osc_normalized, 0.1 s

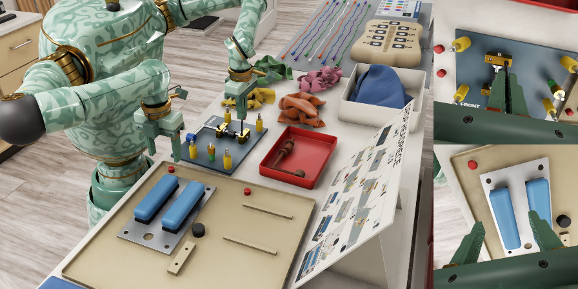R 372 -224 141, 0 1 -100, 100 0 0, 64. L 461 61 116, -1 1 -100, -11 -99 -1, 4. Base. Camera 881 -894 737, -39 72 -57, 90 44 -6

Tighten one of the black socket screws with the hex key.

[0.000, 0.000, 0.000, 0.000, 0.000, 0.000, -0.16, -0.005, 0.001, 0.002, -0.009, -0.005, 0.345, 1.00, 0.000, 0.000, 0.000]
